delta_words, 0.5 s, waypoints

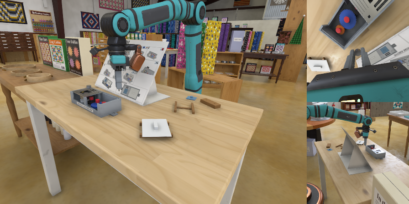R -136 185 656, 2 100 0, -33 1 95, 18. Base. Camera 277, 1 36 93, 100 -4 0

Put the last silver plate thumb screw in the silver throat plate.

R left 93 down 8 away 22 ccw 8 tipleft 1 close 18 B500500500
